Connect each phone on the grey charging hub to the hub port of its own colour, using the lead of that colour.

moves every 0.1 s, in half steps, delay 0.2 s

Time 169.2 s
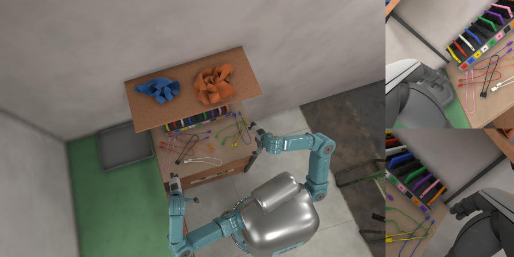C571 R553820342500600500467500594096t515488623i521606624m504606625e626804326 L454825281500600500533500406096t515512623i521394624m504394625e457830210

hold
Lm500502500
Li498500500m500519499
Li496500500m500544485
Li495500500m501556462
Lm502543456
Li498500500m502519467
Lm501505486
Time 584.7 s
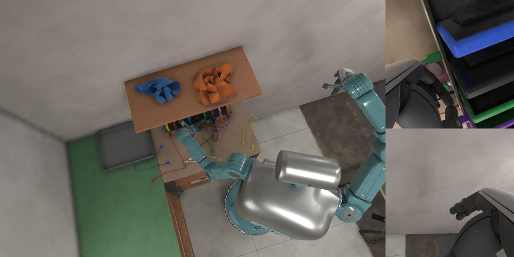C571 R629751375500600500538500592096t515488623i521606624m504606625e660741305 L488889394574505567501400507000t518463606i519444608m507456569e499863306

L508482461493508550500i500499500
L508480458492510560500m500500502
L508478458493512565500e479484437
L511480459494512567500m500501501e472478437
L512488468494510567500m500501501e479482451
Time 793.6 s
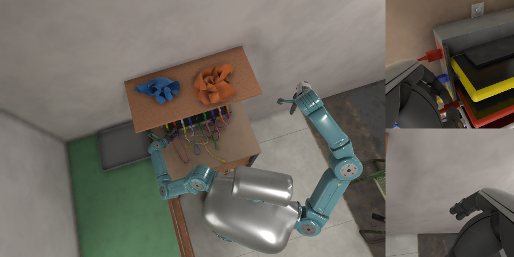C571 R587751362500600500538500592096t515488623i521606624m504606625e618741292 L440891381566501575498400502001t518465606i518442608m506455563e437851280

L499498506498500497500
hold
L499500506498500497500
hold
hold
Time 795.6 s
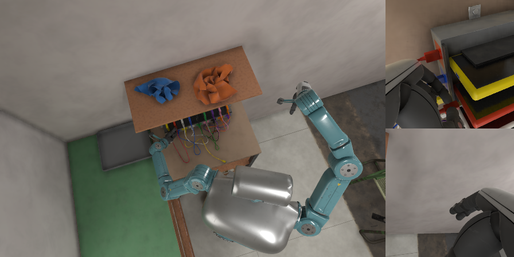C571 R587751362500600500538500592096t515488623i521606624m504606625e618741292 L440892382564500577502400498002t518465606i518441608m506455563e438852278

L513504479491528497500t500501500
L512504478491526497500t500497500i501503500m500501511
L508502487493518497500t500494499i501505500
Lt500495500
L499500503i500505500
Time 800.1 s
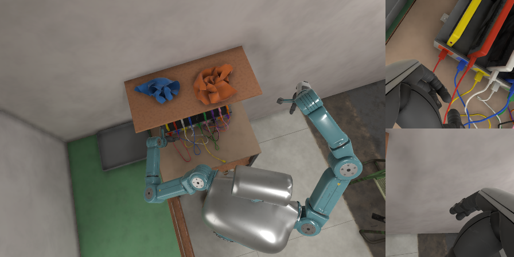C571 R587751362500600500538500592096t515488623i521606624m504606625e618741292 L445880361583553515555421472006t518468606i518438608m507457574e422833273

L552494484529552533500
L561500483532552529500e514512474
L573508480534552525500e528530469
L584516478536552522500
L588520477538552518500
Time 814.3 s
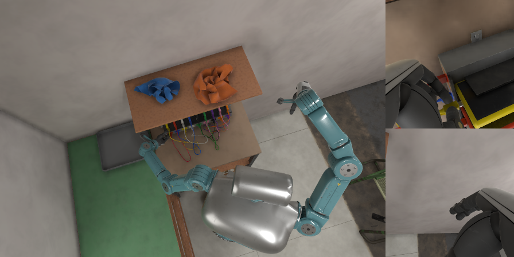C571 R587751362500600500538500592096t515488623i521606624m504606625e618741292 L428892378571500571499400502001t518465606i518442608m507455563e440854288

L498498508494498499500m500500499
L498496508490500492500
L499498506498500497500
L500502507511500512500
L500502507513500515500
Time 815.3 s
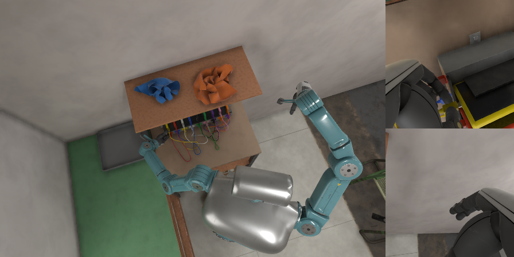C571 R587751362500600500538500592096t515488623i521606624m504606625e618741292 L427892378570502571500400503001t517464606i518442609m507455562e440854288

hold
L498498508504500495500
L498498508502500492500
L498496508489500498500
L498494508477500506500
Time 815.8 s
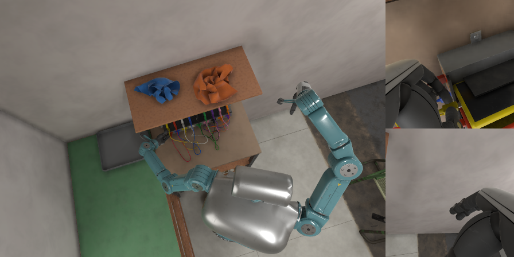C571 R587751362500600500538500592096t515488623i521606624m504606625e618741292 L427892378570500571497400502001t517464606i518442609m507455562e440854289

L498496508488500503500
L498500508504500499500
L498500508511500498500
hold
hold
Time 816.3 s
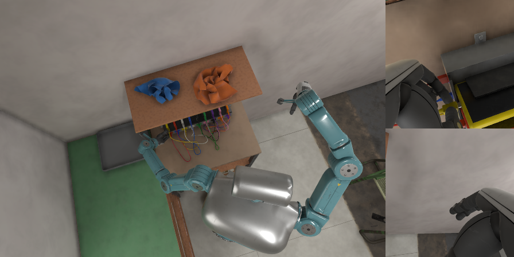C571 R587751362500600500538500592096t515488623i521606624m504606625e618741292 L427892378570505571498400509001t517464606i518442609m507455562e438853289

L498496508493498493500
L499496510488498489500
L499498510501500502500
L498500508514500517500
L498500508509500511500
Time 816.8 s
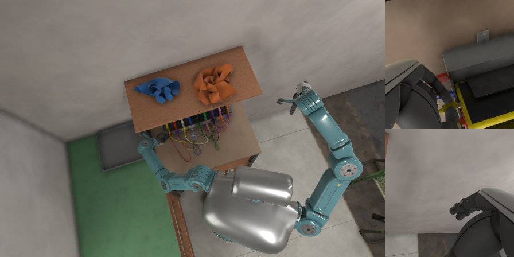C571 R587751362500600500538500592096t515488623i521606624m504606625e618741292 L427891378570504571493401512001t517464606i518442609m507455562e438853291

L498498508498500497500
L498496508496500493500
L498498508498500497500
hold
hold
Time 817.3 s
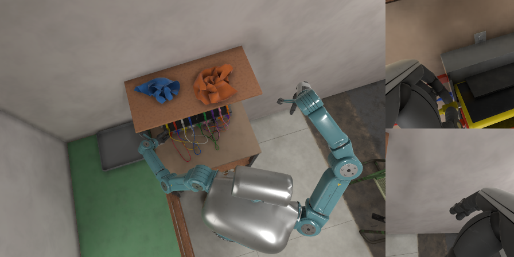C571 R587751362500600500538500592096t515488623i521606624m504606625e618741292 L427892378570504571497401510001t517464606i518442609m507455562e438853290

hold
L499498510
L498498511
L498498511506502498500
L498500511511500498500
L498496511497500502500t506483490
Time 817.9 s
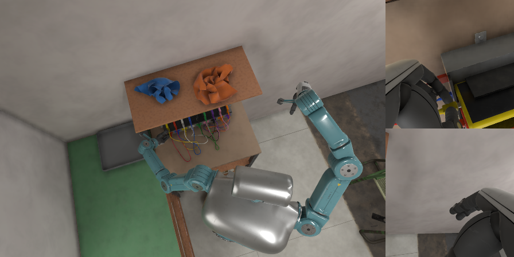C571 R587751361500600500538500592096t515488623i521606624m504606625e618741292 L427892378570504571496401510001t517464606i518442609m507455562e438853290

L498494511481500508500
L498496511489500505500
L498498511504500499500
L498500511509500496500
hold
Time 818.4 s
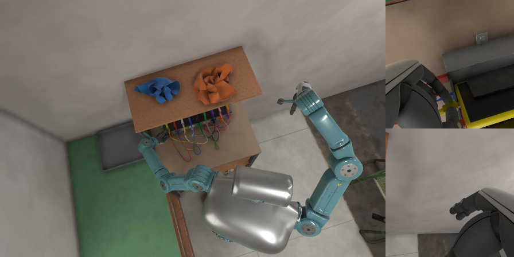C571 R587751361500600500538500592096t515488623i521606624m504606625e618741292 L427891378570509571499401514001t517464606i518442609m507455562e437852290

hold
L497500507t504487493i503513492
L499502503t501495498i501505498
L499502503t500501500i500499500
L500502500t500502500
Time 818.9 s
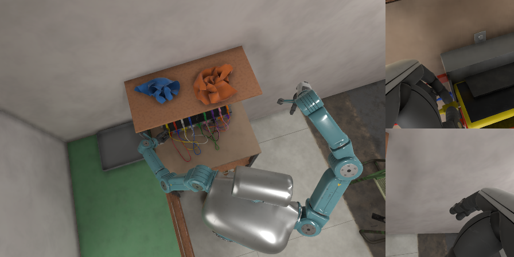C571 R587751361500600500538500592096t515488623i521606624m504606625e618741292 L427891378570505571497401510001t518464606i518442609m507455562e438853290

L504502495503504501500t500503500i499498500
L509502489503508501500t500503501i499497500
L510502483503512501500t500502500i500498500
L512502482506512501500i500498499m500501503
L510504483506512501500m500501506
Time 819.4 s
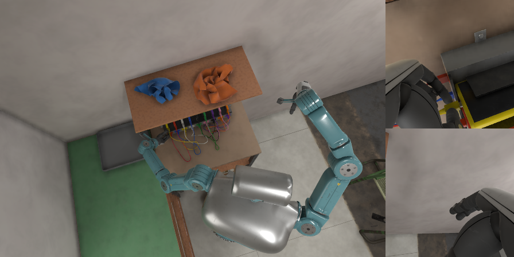C571 R587751362500600500538500592096t515488623i521606624m504606625e618741292 L429892377573504568498400509005t517467606i518439609m507455562e438853289

L510504486504510499500t500498501i500504499m499502511
Lt500496501i500505500
Li500505500
L499500503500502500500t500497500i501505500
Lt500498500i501506500
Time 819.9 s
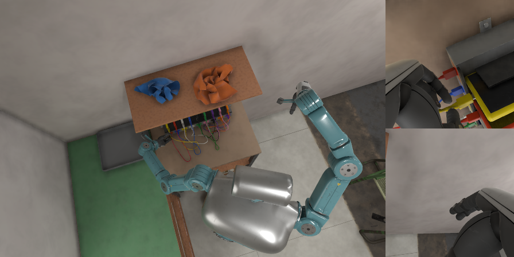C571 R587751362500600500538500592096t515488623i521606624m504606625e618741292 L431892373578502563498400505002t517466606i518441608m506457572e438853288

L499500503
L499500503t500498500i500506499
Lt500500499i500503498
Lt501497498i501505497m500499498
Lt501494496i501508495m501500497
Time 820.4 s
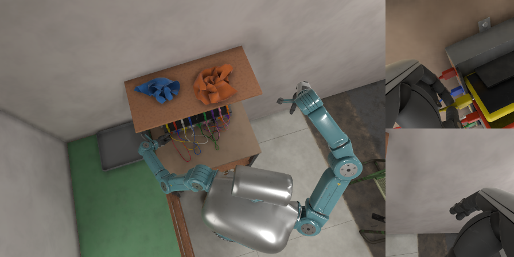C571 R587751362500600500538500592096t515488623i521606624m504606625e618741292 L431892374578502562498400505000t517463607i519447609m506457574e438853289

Lt501493497
Lt502493496i502508495m500500497
Lt501492496i502509495m500500497
L498500504497500499500t501490495i502510494m500500497
L494498506492500498500t501490495m500500497
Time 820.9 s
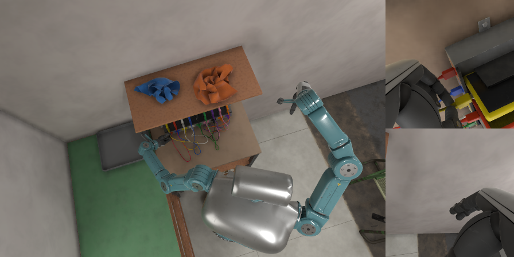C571 R587751362500600500538500592096t515488623i521606624m504606625e618741292 L431892374578502562498400506000t517463605i520448608m506457570e438853289

L495498511487500499500m500500497
L494498513488500501500m500500497
L495496518490500499500m500500497
L495494521492500498500m500499498
L493492522492500498500
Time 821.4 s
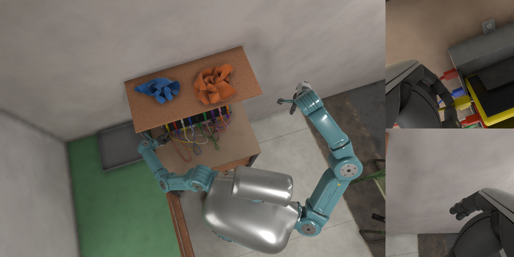C571 R587751362500600500538500592096t515488623i521606624m504606625e618741292 L430893374578507562498401514000t516462605i520448608m507457565e436851291

L492492524490500499500
L494492523493500500500
hold
hold
hold
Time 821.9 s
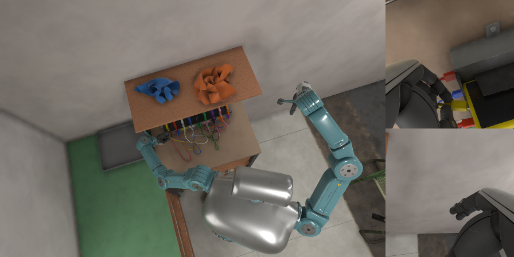C571 R587751361500600500538500592096t515488623i521606624m504606625e618741292 L429893376578511561496403522000t513459602i519447608m507456563e434849294

L498492516500500500500
L501492512496500501500
L501490509490502499500
L502488506484502498500
L500488507483502497500
L501488509483502497500
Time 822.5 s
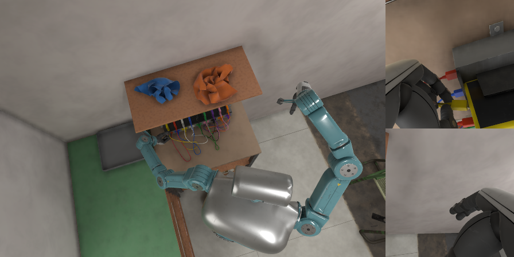C571 R587751362500600500538500592096t515488623i521606624m504606625e618741292 L430892375578514561495404528000t514458602i519447608m507456563e433849294

hold
L499492513
L499494513500500500500
hold
hold
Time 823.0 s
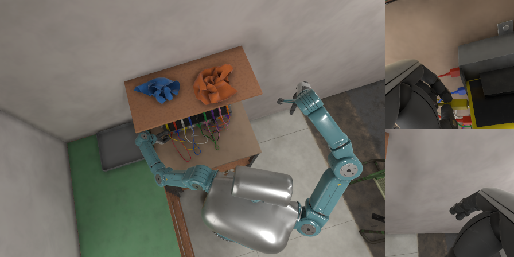C571 R587751362500600500538500592096t515488623i521606624m504606625e618741292 L430891375579518559493408538000t514458602i519447608m507456563e432847297

L499494513500502500500
L498492516498502501500
L498492518498500501500
L496492519498500501500
L496492519
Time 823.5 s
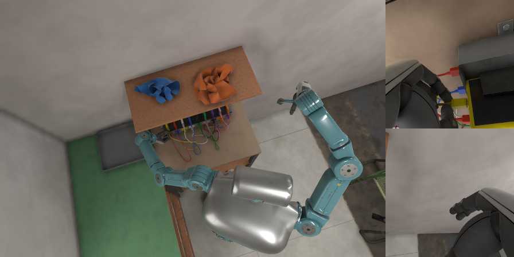C571 R587751361500600500538500592096t515488623i521606624m504606625e618741292 L430890376579519558493408539000t514458603i519447608m507456563e431846298

L495492521500500500500
hold
hold
L498496516506502501500
L498500511
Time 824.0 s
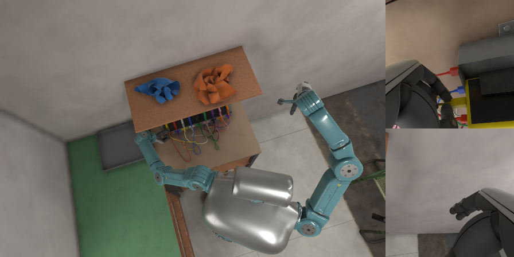C571 R587751361500600500538500592096t515488623i521606624m504606625e618741292 L430890376579520558493409542000t514458602i519446609m507456563e431845299

L498504508508502502500
L498504508508500502500
L498504508
L497502507508500502500t504495499i502512493m500499499
L499502506514502503500t504498500i501507495m500500502
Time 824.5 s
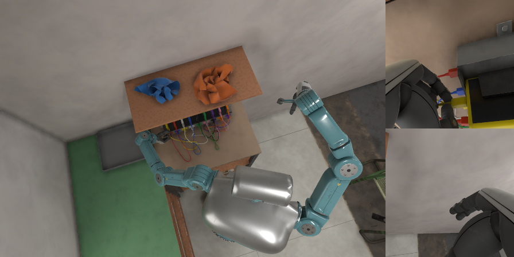C571 R587751362500600500538500592096t515488623i521606624m504606625e618741292 L430891376579518559494407537000t514458603i519447609m507456563e432847298

L499502503521502503500t504505502i500497498m500500506
L500504500527500504500t503510504i499491499m500501509
L499504498527500504500t503510504i499490499
L494502494518500502500t503509504i499492500m500499504
L487500487t502505501i499497501m500500502
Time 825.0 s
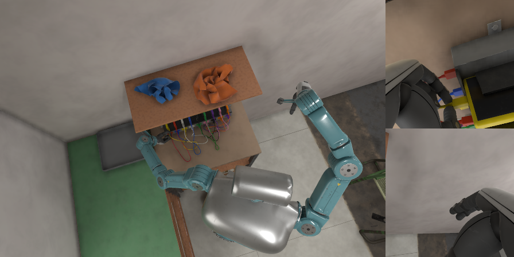C571 R587751362500600500538500592096t515488623i521606624m504606625e618741292 L430892376578511561496403522001t516465605i519442607m507456570e434849294

L480498477501502502500t500501499m500500502
L476492468502506506500t499501499i499498501
L477478458508516516500i500498500
L483466449515528526500
L490458442520536533500
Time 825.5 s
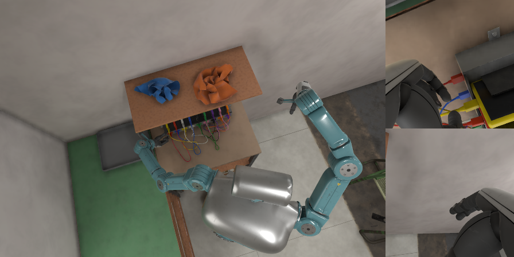C571 R587751362500600500538500592096t515488623i521606624m504606625e618741292 L426891370580510559501401516010t518471607i517436608m507456574e434849290

L495458438522540536500t500502500i500498500
L508466437519546535500t499508500i499492499
L519474439515550536500t498512501i498487500
L526480439513550534500t498509501i498488501
L529482439513550534500t499507501
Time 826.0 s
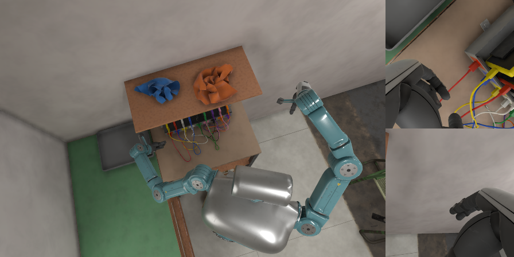C571 R587751362500600500538500592096t515488623i521606624m504606625e618741292 L425882354590529532533406493017t517476607i517430608m507456574e430845276

L532484440517550532500t500504501
L532484440520550530500
L530484441521550527500
L530484444521548524500
L525488454519540518500
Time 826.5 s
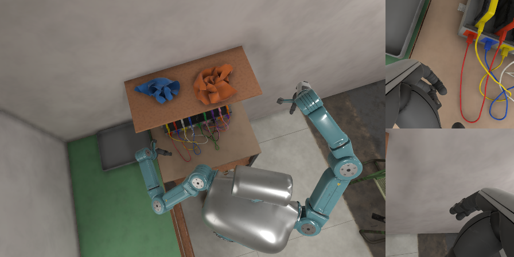C571 R587751362500600500538500592096t515488623i521606624m504606625e618741292 L434878335582557495549424457032t516485608i516420609m507456574e432840258

L517492467515530512500
L508496483509516506500
hold
hold
hold
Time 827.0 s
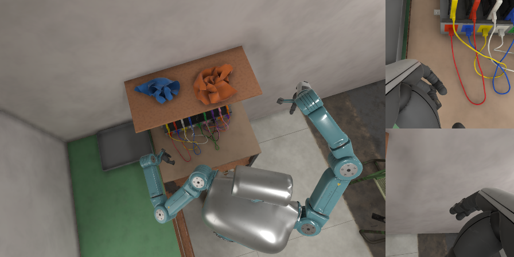C571 R587751362500600500538500592096t515488623i521606624m504606625e618741292 L437876327573566485545436438032t516485608i516420609m507456574e436838251

hold
hold
hold
hold
hold
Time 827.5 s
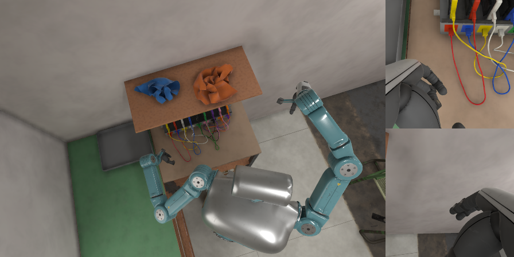C571 R587751362500600500538500592096t515488623i521606624m504606625e618741292 L437876327574566485545435438032t516485608i516420609m507456574e436838251

hold
hold
hold
hold
hold
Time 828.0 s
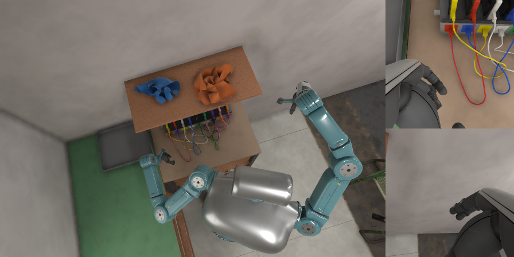C571 R587751362500600500538500592096t515488623i521606624m504606625e618741292 L437876327574566485545435438032t516485608i516420609m507456574e436838251

done
